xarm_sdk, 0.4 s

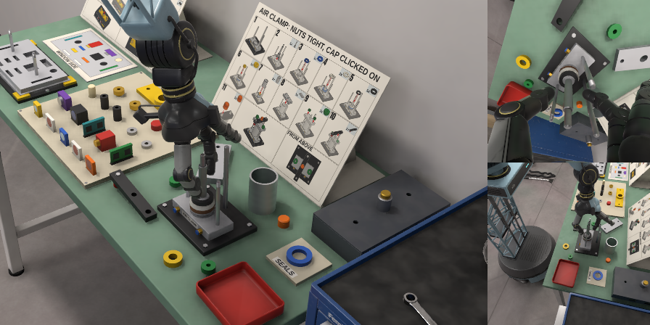R 624 -191 117, 14 -19 -97, 82 58 0, 50, tips 0 -38 176, 30 124 158, 0 36 178, -30 123 159. Base. Camera -7 -1116 981, 50 63 -60, 80 -60 4
arm.set_servo_cartesian([624.0, -191.0, 117.2, 179.9, 13.7, 125.1])
arm.set_gripper_position(281)
arm.move_thumb(0.0, -37.8, 175.7)
arm.move_index(30.3, 123.7, 158.0)
arm.move_middle(0.0, 35.8, 177.8)
arm.move_ring(-30.3, 122.6, 158.9)
base.move(0.0, 0.0, 0.0)

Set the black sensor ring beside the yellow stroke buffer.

arm.set_servo_cartesian([623.4, -190.4, 103.1, 179.7, 14.0, 125.5])
arm.set_gripper_position(284)
arm.move_thumb(0.0, -38.2, 175.7)
arm.move_index(30.3, 124.8, 157.0)
arm.move_middle(0.0, 35.9, 177.8)
arm.move_ring(-30.3, 125.0, 156.7)
base.move(-0.1, 0.0, 0.0)
